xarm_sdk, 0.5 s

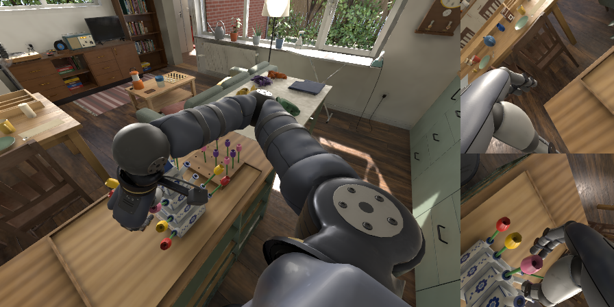R 393 -91 328, 49 -36 -80, -13 87 -47, 41, tips 14 18 124, 24 74 125, 7 75 126, -10 41 59, -22 41 53. L 534 295 454, 0 0 -100, -100 0 0, 96, tips 15 12 123, 21 -106 124, 4 -106 125, -13 -107 122, -28 -104 102. Base. Head -46 43. Camera 108 -60 703, 51 -52 -68, -72 -70 0
right.set_servo_cartesian([393.0, -90.6, 328.0, -149.2, 22.1, -158.6])
right.set_gripper_position(362)
right.move_thumb(14.5, 18.5, 124.4)
right.move_index(24.3, 73.8, 125.3)
right.move_middle(6.6, 74.8, 125.8)
right.move_ring(-9.8, 41.5, 58.8)
right.move_little(-22.1, 40.6, 53.2)
left.set_servo_cartesian([534.0, 294.9, 454.1, -180.0, 0.0, -90.0])
left.set_gripper_position(850)
left.move_thumb(15.1, 12.0, 123.1)
left.move_index(21.1, -105.7, 124.2)
left.move_middle(4.0, -106.2, 125.3)
left.move_ring(-12.5, -106.9, 121.5)
left.move_little(-28.1, -104.4, 102.2)
base.move(0.0, 0.0, 0.0)
head.move(-45.8, 43.0)

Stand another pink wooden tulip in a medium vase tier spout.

right.set_servo_cartesian([386.4, -100.2, 382.2, -153.9, 21.1, -164.7])
right.set_gripper_position(412)
right.move_thumb(14.6, 15.8, 124.4)
right.move_index(24.3, 77.5, 125.2)
right.move_middle(6.6, 77.4, 125.7)
right.move_ring(-9.7, 40.4, 65.2)
right.move_little(-21.5, 39.8, 58.7)
left.set_servo_cartesian([534.0, 295.3, 454.0, -180.0, 0.0, -90.0])
base.move(0.2, 0.0, 0.0)
head.move(-45.7, 43.0)
